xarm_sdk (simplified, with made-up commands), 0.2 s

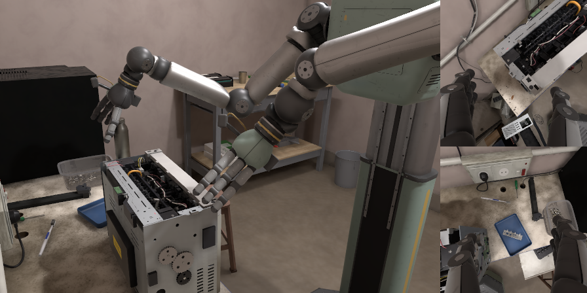R 708 -477 1066, 47 -20 -86, -17 -98 13, 126, tips 0 -76 145, 23 74 147, 0 74 147, -23 74 147. L 632 36 1060, 59 -27 -76, -67 -68 -28, 126, tips 0 76 145, 23 -74 147, 0 -74 147, -23 -74 147. Camera 992 585 1403, -52 -78 -35, -83 55 1
right.set_servo_cartesian([707.9, -476.8, 1066.0, 171.4, -29.7, -5.7])
right.set_gripper_position(850)
right.move_thumb(0.0, -76.2, 144.5)
right.move_index(23.0, 74.2, 146.7)
right.move_middle(0.0, 74.3, 146.7)
right.move_ring(-23.0, 74.4, 146.6)
left.set_servo_cartesian([632.3, 35.9, 1059.6, -159.7, -35.9, -56.8])
left.set_gripper_position(850)
left.move_thumb(0.0, 75.8, 144.7)
left.move_index(23.0, -74.1, 146.5)
left.move_middle(0.0, -74.1, 146.5)
left.move_ring(-23.0, -74.1, 146.5)

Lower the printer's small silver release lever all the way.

right.set_servo_cartesian([712.1, -453.3, 1113.7, 170.4, -31.0, 0.3])
right.set_gripper_position(848)
right.move_thumb(0.0, -75.2, 144.6)
right.move_index(23.0, 73.5, 146.0)
right.move_middle(0.0, 73.6, 146.0)
right.move_ring(-23.0, 73.5, 146.7)
left.set_servo_cartesian([632.4, 35.9, 1059.6, -159.7, -36.0, -56.8])
left.move_thumb(0.0, 75.5, 144.8)
